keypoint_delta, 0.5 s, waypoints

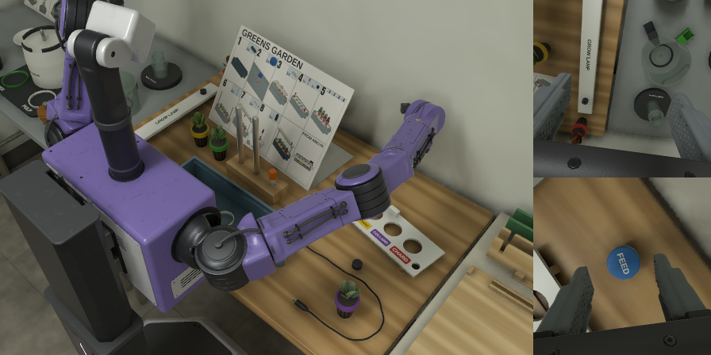R 347 1061 1041, -9 97 24, 95 1 31, 60. L -410 773 1286, 0 100 0, -73 0 68, 94. Base. Camera 1133, 0 73 68, 100 0 0

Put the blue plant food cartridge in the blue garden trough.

R498538506513501504490500497 L500500500 B500500500
